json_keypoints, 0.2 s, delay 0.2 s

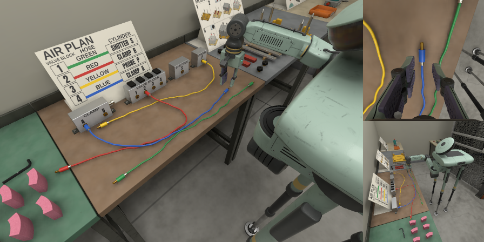R 568 -243 71, 0 0 -100, -99 -16 0, 30. Base. Camera 167 397 608, 51 -44 -74, -68 -74 -2
{"arm": {"points": [568.3, -242.4, 191.2, 592.8, -238.9, 71.1, 543.2, -247.0, 71.3]}, "base": [0.0, 0.0, 0.000]}

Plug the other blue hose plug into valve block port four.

{"arm": {"points": [569.7, -241.0, 179.8, 594.3, -237.5, 59.8, 544.7, -245.6, 59.9]}, "base": [0.1, 0.0, 0.000]}
